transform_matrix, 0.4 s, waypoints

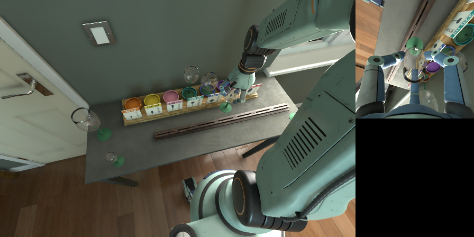R 346 -126 214, -1 -1 -100, 100 -1 -1, 43, tips 0 -30 146, 26 15 146, -25 15 146. Base. Head -14 62. Camera 34 195 717, 45 -11 -88, -24 -97 0
matrix: 0.007 1.000 -0.008 0.346 1.000 -0.007 -0.009 -0.126 -0.009 -0.008 -1.000 0.214; gripper: 0.043; thumb: 0.000 -0.030 0.146; index: 0.026 0.015 0.146; middle: -0.025 0.015 0.146
base: 0.000 0.000 0.000
head: -0.240 1.086

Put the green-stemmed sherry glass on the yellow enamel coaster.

matrix: 0.006 1.000 -0.009 0.400 1.000 -0.006 -0.001 0.008 -0.001 -0.009 -1.000 0.237; gripper: 0.029; thumb: 0.000 -0.020 0.142; index: 0.011 0.006 0.140; middle: -0.012 0.007 0.141
head: -0.238 1.086
